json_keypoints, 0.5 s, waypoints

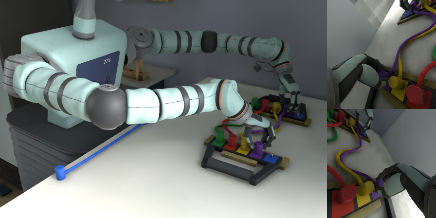R 646 84 41, 8 10 -99, 76 64 12, 14, tips 12 26 103, 21 52 105, 5 54 105. L 645 375 40, 1 -1 -100, -87 49 -1, 15, tips 13 -25 104, 20 -51 105, 5 -53 105. Base. Camera 862 -698 516, -51 75 -43, 83 56 0
{"right": {"points": [636.1, 72.9, 159.7, 632.8, 73.6, 38.6, 658.5, 95.2, 42.7], "thumb": [12.4, 26.5, 103.5], "index": [20.6, 51.9, 104.6], "middle": [4.6, 54.1, 104.7]}, "left": {"points": [644.3, 376.5, 159.6, 629.8, 383.9, 39.4, 660.0, 367.0, 39.7], "thumb": [12.7, -24.9, 104.2], "index": [20.2, -51.0, 105.0], "middle": [5.5, -53.3, 104.5]}, "base": [0.0, 0.0, 0.000]}

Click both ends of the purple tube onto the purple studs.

{"right": {"points": [639.3, 73.8, 165.6, 640.5, 78.2, 45.2, 655.6, 91.0, 47.5], "thumb": [15.4, 51.5, 92.5], "index": [18.5, 40.1, 100.7], "middle": [4.4, 39.7, 98.8]}, "left": {"points": [646.5, 377.1, 166.3, 637.4, 381.1, 46.3, 654.8, 371.3, 46.3], "thumb": [15.7, -47.0, 95.2], "index": [18.2, -41.0, 101.0], "middle": [4.5, -41.3, 99.5]}, "base": [-0.1, -0.1, 0.000]}
